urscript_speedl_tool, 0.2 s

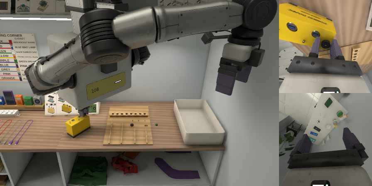R 246 221 484, 0 100 0, 69 0 72, 94. L -380 823 1226, 0 100 0, 47 0 88, 32. Base. Camera 944, 1 47 88, 100 -2 0

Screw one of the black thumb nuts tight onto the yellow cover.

speedl(in_tool([0.000, 0.000, 0.000, 0.00, 0.00, 0.00]), a=5) # right
rq_move(0) # right
speedl(in_tool([0.000, 0.000, 0.000, 0.00, 0.00, 0.00]), a=5) # left
rq_move(255) # left
set_base([0.000, 0.000, 0.00])
